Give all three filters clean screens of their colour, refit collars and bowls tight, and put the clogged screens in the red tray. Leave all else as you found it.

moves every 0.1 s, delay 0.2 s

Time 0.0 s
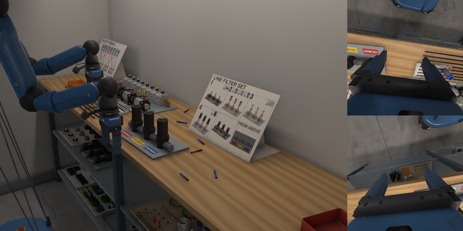C521 R443652560500600500446500584094e367611579 L402639677500600500446500584094e326604677

hold
B500498500
B501492501
B502485502
B503477502
B504470503
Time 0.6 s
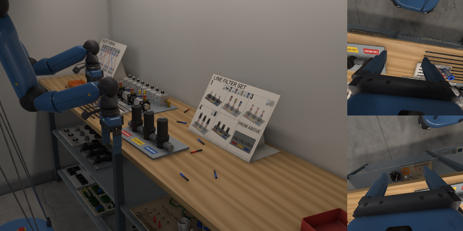C521 R445652559500600500446501584094e369611577 L404639676500600500446500584094e328604675

B505463504
B506458505
B506453505
B507449505
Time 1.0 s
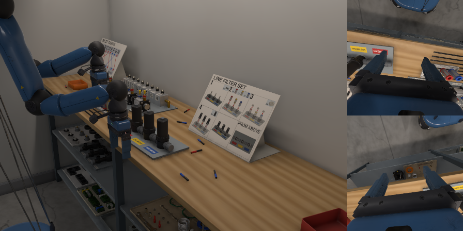C521 R454652550500600500445500584094e377611569 L412639666500600500445500584094e335604667

B507446506
B508445506
B508444506
B508443506
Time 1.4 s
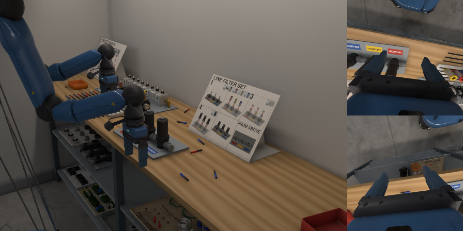C521 R473652533500600500443500582094e396611549 L428639648500600500443500582094e352604646

B507444506
B507446506
B507450506
B506454505
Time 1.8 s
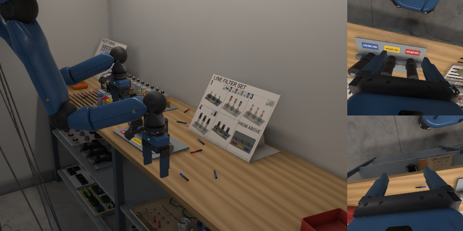C521 R489653519500600500442500582094e410611536 L443639633500600500442500582094e364604632

B505459504
B505465504
B504471503
B503478502
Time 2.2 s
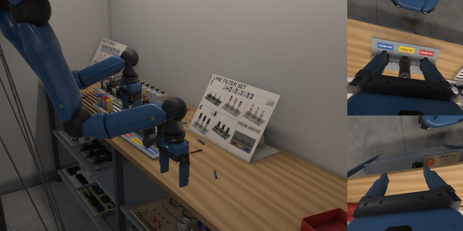C521 R505653505500600500441500581094e427611520 L457639619500600500441500581094e380604615

B502485502
B501493501
hold
hold
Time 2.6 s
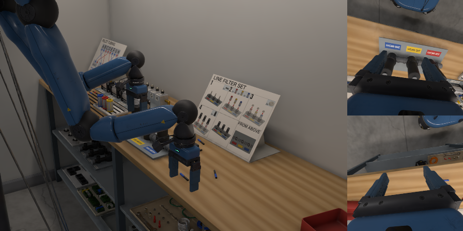C521 R510653501500600500440500580094e433611515 L461639614500600500440500580094e385604610

hold
hold
hold
R498498517500512500480 L501495507501518498480
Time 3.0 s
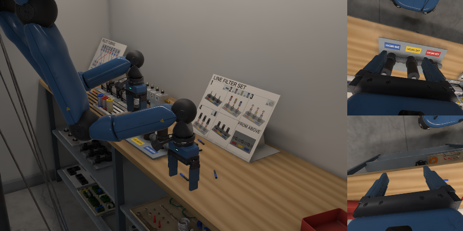C521 R509652502500600500440500580094e432611515 L460639615500600500440500580094e385604610

R494494537500525500500 L499491517501537496500
R490490552500534500500 L497490522502544496500
R489488560500540500500 L497491523503545496500
R489488563501542499500 L498492523504545497500
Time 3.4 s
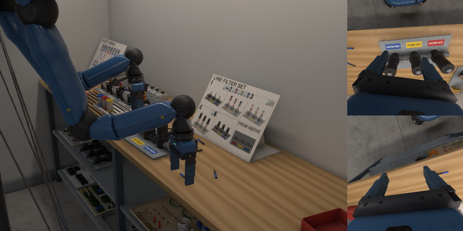C521 R508651512500600500462500593089e431612517 L461636619504600501473500596080e384604611

R491489562502542497500 L499493522504545498500
R491490561503542497500 L499494521505545499500
R491490562504542497500 L499496521505544500500
R491489562505542498500 L498498522505544501500
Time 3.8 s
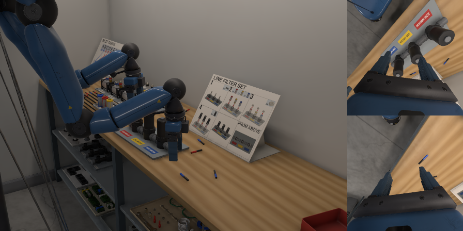C521 R502645543504600500533499594074e426613525 L459633631509600502548494587074e382605615

R490489563505542499500 L497498523505545501500
R490489564505542500500 L497499524505545501500
R490489563506542500500 L497500524504545502500
R490489563506543501500 L497500523504545503500
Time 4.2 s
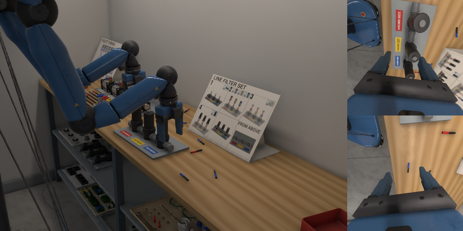C521 R497641570507600503583493556074e428611533 L458632641509600503592491537074e382604619

R490488565505544503500 L497500523504546502500
R490488565504544504500 L497500524504547502500
R489488563503542504500 L497500524503547503500
R491490553501536504500 L497500522502544503500
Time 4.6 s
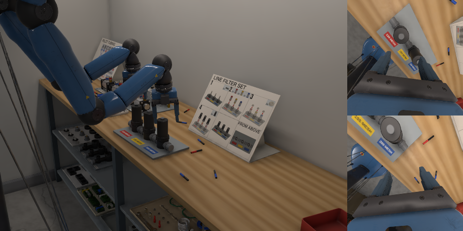C521 R492636598506600505600494492074e433607546 L457632651507600502594494467074e383603623

R494492538500526503500 L497500520502538502500
R496495522500515502500 L498500513502527501500
R498498508501506501500 L499499505501512501500
hold
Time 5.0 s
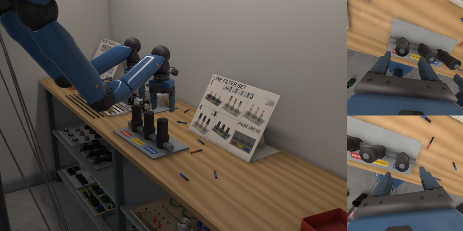C521 R488633615503600503589498454074e436602556 L456632660505600502565498424074e385601627

L500499498500500500500
hold
R500507501499500500494 L499508500499500501494
R499522501497499502500 L497522501499499503500
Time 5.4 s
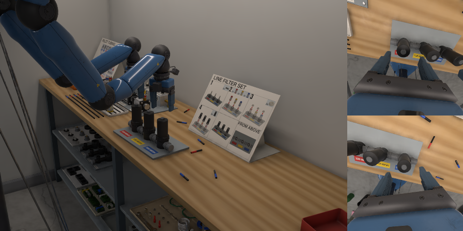C521 R488633616503600503588499452074e437601557 L456632660504600502560499420074e385601627

R499533501497499503500 L498533502499499504500
R500537501 L499538501
R500537500 L500538500
R499536499 L500536499
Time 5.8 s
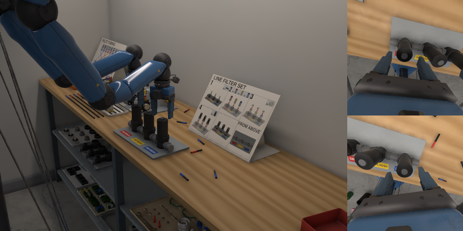C521 R488643616500600500588500452068e437601558 L455643660500600500561500421068e384601627

R499531499 L499530499
R500523500 L499523500
R500513500 L500515500
R500505500 L500506500
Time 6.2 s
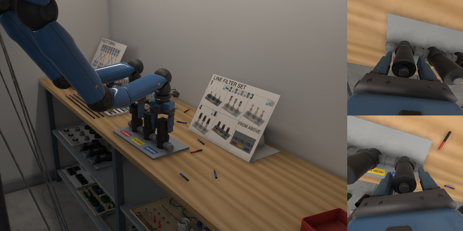C521 R488658616500600500588500452068e435602556 L455658660500600500561500421068e383602627

hold
hold
R500499500500500500469 L499499500500500500469
hold
L500500500
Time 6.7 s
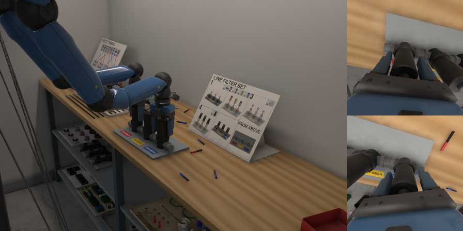C521 R488661616500600500588500452068e435602556 L455661660500600500561500421068e382602626

hold
hold
hold
hold
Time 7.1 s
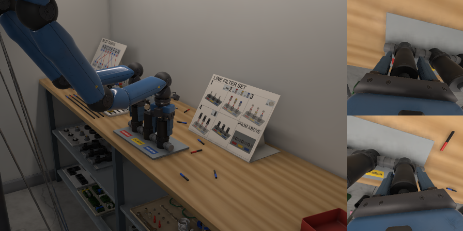C521 R488661617500600500588500453048e435602556 L455661660500600500561500421068e382602626

hold
hold
hold
hold
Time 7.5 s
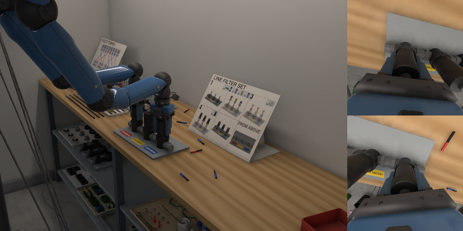C521 R488661617500600500588500453048e435602556 L454661661500600500561500421048e382602627

hold
R501499499500475500500 L501499498500475500500
R501499499500450500500 L501499498500450500500
R500499498500441500500 L501499498500441500500
R500499498500440500500 L501499498500440500500
R500499498500441500500 L501499498500441499500
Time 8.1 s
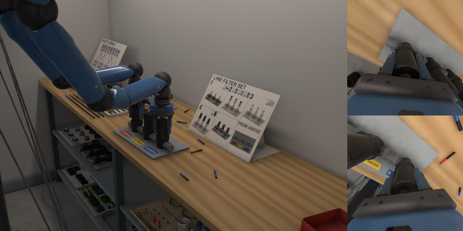C521 R488661617500600500600500498048e435602556 L455661661500600500591500458048e382602626

R500499498500441500500 L500499498500441499500
R500499498500441500500 L500499498500441499500
R500499498500441500500 L500499498500441500500
R500499498500441500500 L500499498500441500500
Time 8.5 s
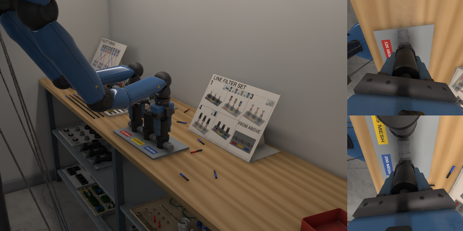C521 R488661617500600500563500577048e435602556 L455661661500600500589500545048e382602626

R500499498500441500500 L500499498500440500500
R500499498500441500500 L500499498500441500500
R500499498500441500500 L500499498500441500500
R500499498500441500500 L499499498500441500500
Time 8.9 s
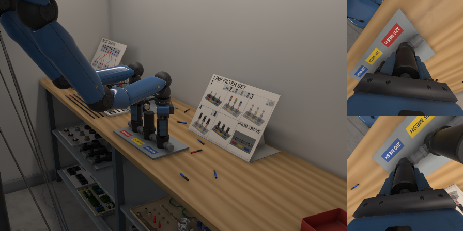C521 R488660617500600500479500598048e435602556 L455660661500600500520500598048e383602627

R500499497500441500500 L499499498500441500500
R500499497500441500500 L499499497500440500500
R500499497500441500500 L499499497500440500500
R500499497500441500500 L500499497500441500500
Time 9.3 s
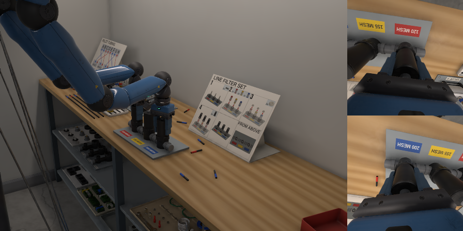C521 R488660617500600500406500534048e435602556 L455660661500600500428500569048e383602627

R500499497500441500500 L500499497500441500500
R500499497500441500500 L500499497500441500500
R500499497500441500500 L500499497500441500500
R500499497500441500500 L500499497500441500500
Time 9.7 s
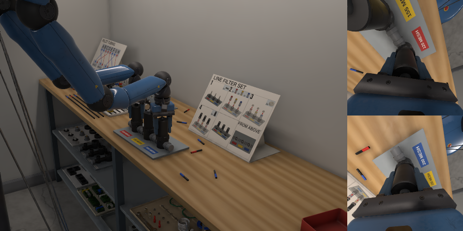C521 R488660617500600500415500448048e435602556 L455660661500600500401500487048e383602627

R501499497500440500500 L500499497500441500500
R501499497500440500500 L500499497500440500500
R501499497500441500500 L501499497500440500500
R501499498500441500500 L501499497500441500500
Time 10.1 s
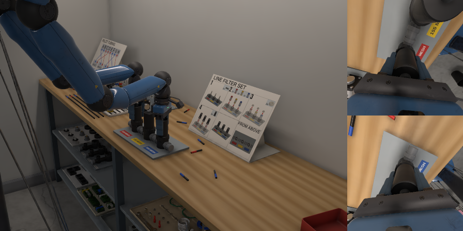C521 R488660617500600500488500401048e435602556 L455660661500600500449500414048e382602627

R501499498500445500512 L501499497500445500512
R501499498500466500500 L501499497500466500500
R501500498500488500500 L501500497500488500500
hold
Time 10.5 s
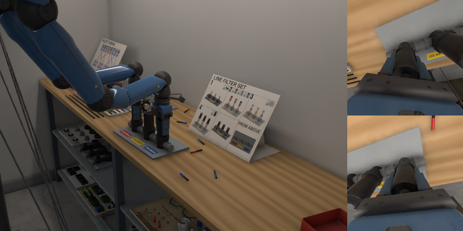C521 R488660617500600500558500419048e435602556 L455660661500600500520500402048e382602627

hold
L500499500
hold
hold
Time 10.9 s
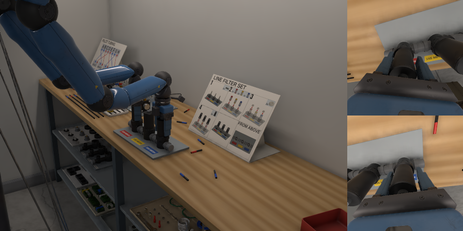C521 R488660616500600500559500420060e436602556 L455660660500600500522500402060e383602626

hold
R499499500
hold
R500500499500504500500 L500500499500504500500
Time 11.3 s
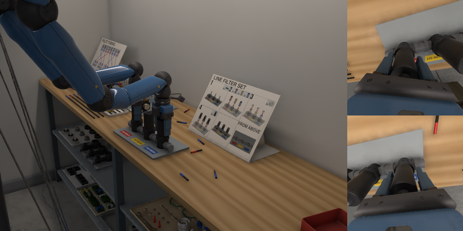C521 R488660616500600500560500420060e435602556 L455660660500600500522500402060e382602626

R500500500500525500500 L500500499500525500500
R500500500500547500500 L500500500500547500500
R500499500500557500500 L500499500500557500500
R500499500500559500500 L500499500500558500500
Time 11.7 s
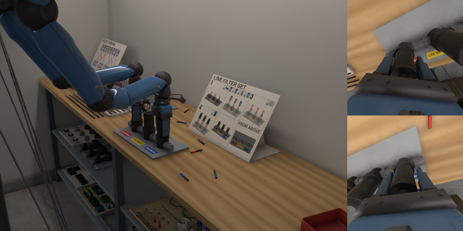C521 R488660616500600500526500403060e435602556 L455660660500600500485500401060e382602626

R500500500500559500500 L500500500500559500500
R500500500500558500500 L500500500500559500500
R500499500500558500500 L500499500500559500500
R499499500500559500500 L500499500500558500500
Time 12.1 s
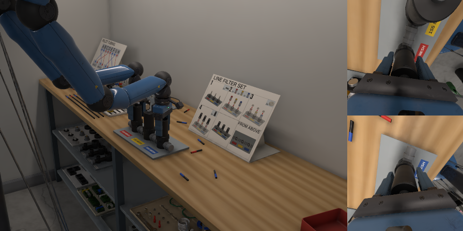C521 R488660616500600500450500414060e435602556 L455660660500600500419500441060e383602626

R499500500500559500500 L499500500500558500500
R500500500500558500500 L499500500500559500500
R500500500500558500500 L500500500500559500500
R500500499500559500500 L500499500500558500500
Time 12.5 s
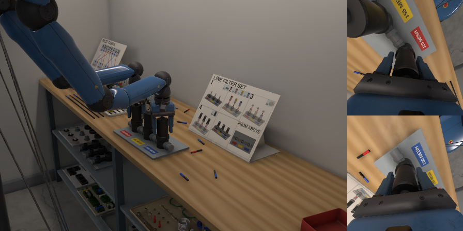C521 R488660616500600500401500485060e435602556 L455660660500600500404500527060e382602626

R500500499500559501500 L500499500500558500500
R500499500500559501500 L500500500501559500500
R500499500500558500500 L500500500501559500500
R499500500500558500500 L500500499500559500500
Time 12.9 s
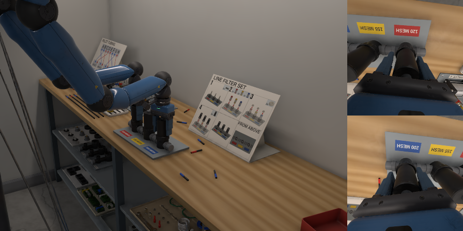C521 R488660616500600500427500569060e435602556 L455660660500600500461500592060e382602627

R499500500500559500500 L500500499500558500500
R500499500500559500500 L499499500500558500500
R500499500500559500500 L499499500500559500500
R500500500500558500500 L500500500501559500500
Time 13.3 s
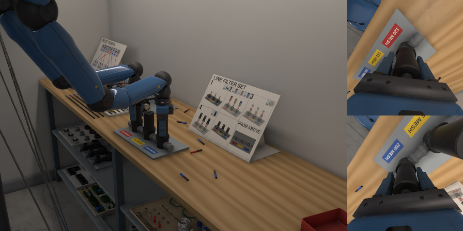C521 R488660616500600500508500600060e435602556 L455660660500600500548500588060e382603626

R500500500500558500500 L500500500501558500500
R500500500500559500500 L500500500500558500500
R500499500500559500500 L500499500500559500500
R500499500500558500500 L500499500500559500500
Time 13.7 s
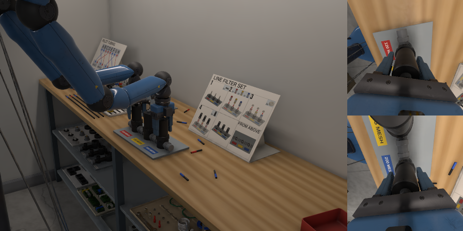C521 R488660616500600500583500556060e435602556 L455660660500600500598500517060e382603626

R500500500500558500500 L500500500500558500500
R500500500500554500477 L500500500500554500477
R499499500500534500500 L500500500500534500500
R499499500500512500500 L499500499500512500500
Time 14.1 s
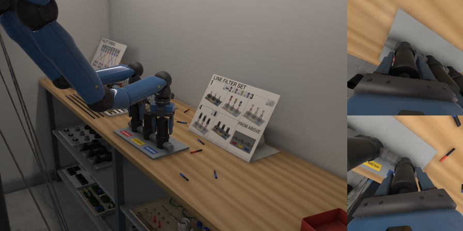C521 R488660616500600500592500462060e436602556 L455660660500600500569500427060e383602627

hold
R500500499 L500499500
R501500499
hold
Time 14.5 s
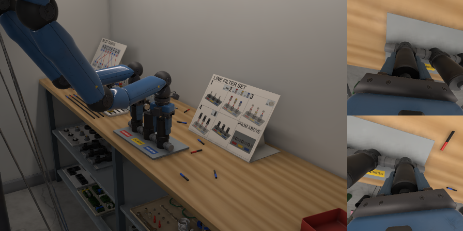C521 R488660617500600500588500452048e435602556 L454660661500600500561500421048e382602627

hold
R501500499500475500500 L501499499500475500500
R501500499500450500500 L501499499500450500500
R501500499500442500500 L501499499500442500500
R500500499500441500500 L501499499500441500500
